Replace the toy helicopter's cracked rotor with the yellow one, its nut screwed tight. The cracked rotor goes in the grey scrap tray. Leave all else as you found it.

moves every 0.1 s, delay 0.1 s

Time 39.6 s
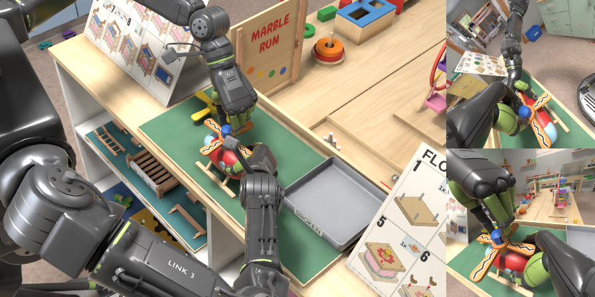C547 R508729454448568552570499572044t515518624i521578626m504577625r488572622l473573609e509683338 L503708462500600501437499578011t515472624i515435625m506456567r491460559l479460554e431641525

L500499501500471500500m500500497l500499498e502469493
L500499501500471501500m500499498r499499499
L499499500500469501500
L499500500500467500500
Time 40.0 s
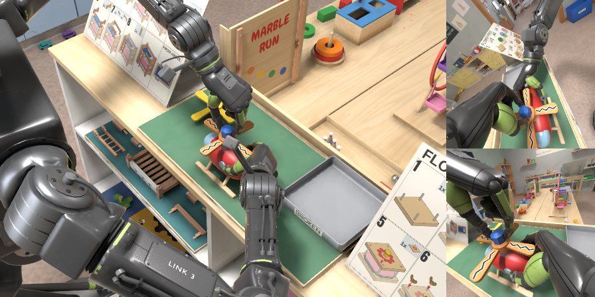C547 R508729454448568552570499571044t515518624i522577626m504577625r488572622l473573609e509683338 L503708462499600500408499539011t515472624i515435625m506456564r490459557l479459551e432632522

L500499501500465499500m500499499r500499499l500499499
L500499501500460500500e516505490
L500500501501452500500
L500500501501445500500e535503469
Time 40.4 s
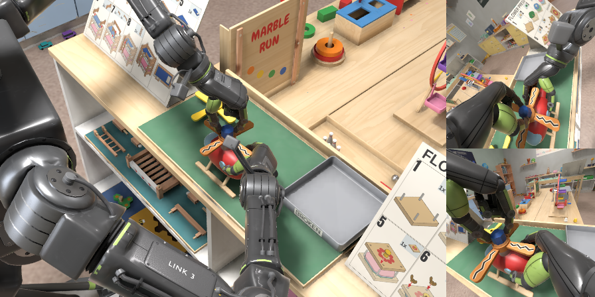C547 R508729454448568552570499571044t515518624i522577626m504577626r488572622l473573609e509683338 L503708462500600500400500490012t515472624i515436625m506455563r490458556l478458551e438634518

L499499501501441500500
L499499501501441500500t503479494i502515495r500499499e535507462
L499500501501441500500
L499499501501452501500
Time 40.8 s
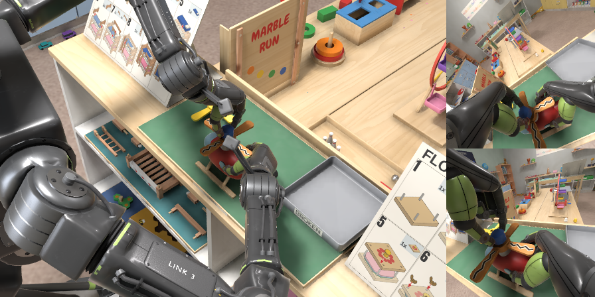C547 R508729454448568552570499571044t515518624i522578626m504577626r488572622l473573609e509683338 L503708462501600500441500419013t514473625i515437625m506455563r490458556l478458551e453638503

L499500501501475501500
L499500501
hold
hold
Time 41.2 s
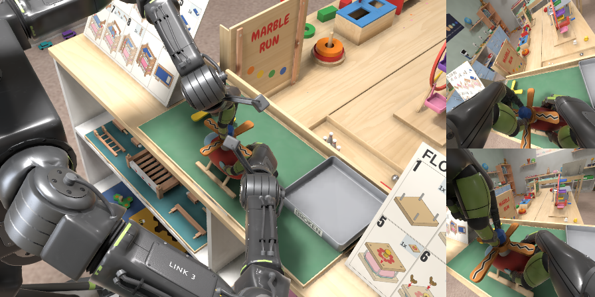C547 R508729454448568552570499571044t515518624i522577626m504577626r488572622l473573609e509683338 L503708462500600501471501404013t514473624i515436625m506455563r490457555l478458550e455640499

Lt503488497i502509498
L499500501499503500500t500499500i500501500
L499500501499521500500t500502500i500498500e491491512
L500500501499541501500t500504500i500496500
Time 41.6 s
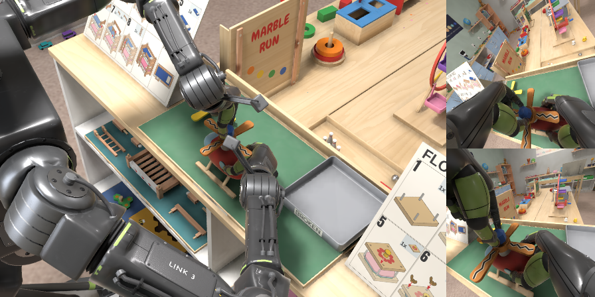C547 R508729454448568552570499571044t515518624i522577626m504577626r488572622l473573609e509683338 L503708462501600500459501409015t514475625i515435625m506455563r490457555l478458550e454638501

L499500501500552501500
L499499501500554500500i500498500e469491535
L499499500499554500500
L499499499499554500500m500501503r500501502l500501501e466494531
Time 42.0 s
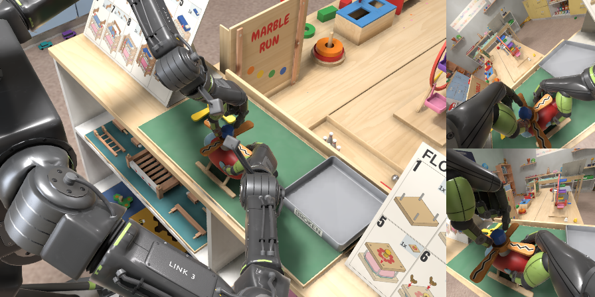C547 R508729454448568552570499571044t515518624i522577626m504577626r488572622l473573609e509683338 L503708462500600501407500463019t514478625i515432625m506455563r490457555l478458550e442635515

L499499499499551500500i500499500m500501505r500502504l500502504
L498499499499547500500t501499500m500502507r500501503l500501503e478490515
L499499500499541500500i500498500m500501507r500501506l501501505
L500497501499533499500m500500502e492487502
